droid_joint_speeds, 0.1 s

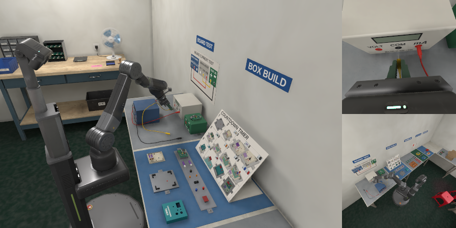R joints -24 47 69 147 -41 59, 680 249 902, 55 -14 -82, -24 -97 1, 11. Torso joints 409. Base. Camera -101 -1027 1715, 45 74 -50, 86 -52 1

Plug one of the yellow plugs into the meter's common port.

[0.02, -0.01, 0.02, 0.00, 0.02, -0.01, 1.00, 0.000, 0.000, 0.000, 0.00]
